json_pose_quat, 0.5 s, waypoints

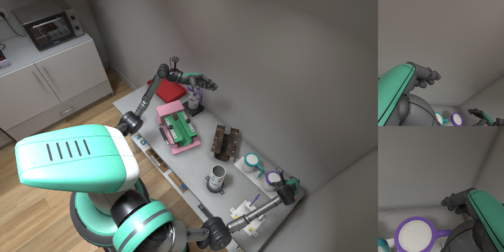R 677 -398 197, 21 41 -89, 89 -45 0, 96, tips 15 -12 123, 21 106 124, 4 106 125, -13 107 122, -28 104 102. L 577 90 543, 0 -94 -35, -100 -4 9, 96, tips 15 12 123, 21 -106 124, 4 -106 125, -13 -107 122, -28 -104 102. Base. Camera 33 -390 1265, 39 43 -81, 75 -66 1
{"right": {"position": [0.677, -0.398, 0.197], "rotation": [0.125, -0.828, -0.507, -0.203], "gripper": 0.096, "thumb": [0.015, -0.012, 0.123], "index": [0.021, 0.106, 0.124], "middle": [0.004, 0.106, 0.125], "ring": [-0.013, 0.107, 0.122], "little": [-0.028, 0.104, 0.102]}, "left": {"position": [0.577, 0.090, 0.543], "rotation": [0.423, 0.608, -0.550, 0.385], "gripper": 0.096, "thumb": [0.015, 0.012, 0.123], "index": [0.021, -0.106, 0.124], "middle": [0.004, -0.106, 0.125], "ring": [-0.013, -0.107, 0.122], "little": [-0.028, -0.104, 0.102]}, "base": [0.000, 0.000, 0.000]}

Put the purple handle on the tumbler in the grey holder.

{"right": {"position": [0.679, -0.401, 0.195], "rotation": [0.126, -0.828, -0.506, -0.203]}, "left": {"position": [0.579, 0.086, 0.542], "rotation": [0.423, 0.609, -0.551, 0.383]}, "base": [0.001, -0.001, 0.000]}
